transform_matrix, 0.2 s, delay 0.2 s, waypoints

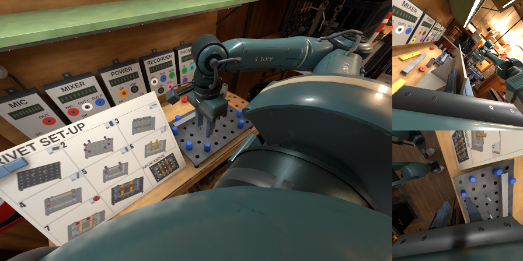R 269 -311 218, 0 0 -100, 97 -23 0, 38. L 499 71 245, -15 -99 0, -86 13 49, 8. Base. Head -49 48. Camera 81 -59 552, 44 -50 -74, -75 -66 0
right matrix: 0.230 0.973 -0.001 0.269 0.973 -0.230 -0.002 -0.311 -0.003 -0.001 -1.000 0.218; gripper: 0.038
left matrix: 0.481 -0.863 -0.154 0.499 -0.075 0.135 -0.988 0.071 0.873 0.487 0.000 0.245; gripper: 0.008
base: 0.000 0.000 0.000
head: -0.850 0.840

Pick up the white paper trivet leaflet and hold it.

left matrix: 0.477 -0.866 -0.149 0.499 -0.074 0.129 -0.989 0.072 0.876 0.483 -0.003 0.247; gripper: 0.000
